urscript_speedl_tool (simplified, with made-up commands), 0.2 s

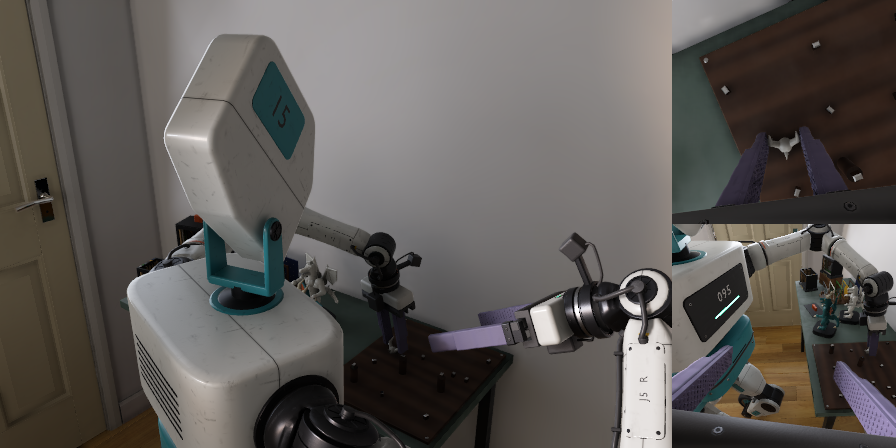R 182 461 739, -70 48 53, 67 18 72, 128. L 132 774 1191, 17 98 12, 60 0 -80, 40. Camera 1533, 0 37 93, 100 1 0

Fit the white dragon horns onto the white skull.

right: speedl(in_tool([0.000, 0.000, 0.000, 0.00, 0.00, 0.00]), a=5)
right: rq_move(0)
left: speedl(in_tool([0.010, 0.000, -0.049, 0.00, 0.00, 0.00]), a=5)
left: rq_move(254)
